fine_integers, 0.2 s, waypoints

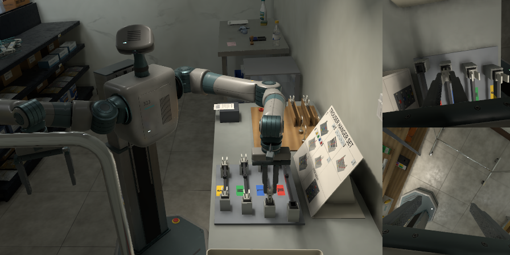R 220 -567 283, 0 0 -100, -54 -84 0, 128. L 688 3 130, 0 0 -100, -79 -61 0, 22. Base. Camera 1255 -946 974, -62 63 -47, 74 67 -8
22031,-56671,28331,30130,-8797,-7,12800,68764,319,13012,28206,-13830,-3,2150,0,0,0

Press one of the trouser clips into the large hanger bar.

22047,-56660,28330,30116,-8791,-6,12800,68783,329,10714,28203,-13832,3,0,3,-17,-3
